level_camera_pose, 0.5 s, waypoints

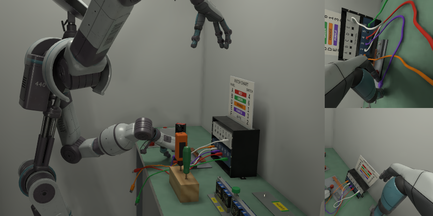R 182 14 1364, 0 100 0, 86 0 51, 119, tips 21 -14 152, 30 130 154, 6 130 155. L 63 571 1667, 14 72 68, -99 7 12, 11, tips 21 -36 153, 23 -80 155, 9 -55 93. Base. Camera 1470, 0 19 98, 100 -2 0
R545503591500600500586500551119t500500500i500500500m500500500 L516643667514572568401507512011t500500500i500500500m500500500 B500500500

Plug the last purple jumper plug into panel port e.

R545503591500600500586500550119 L516643667514572568401507512003t500494500i500506500m500501500
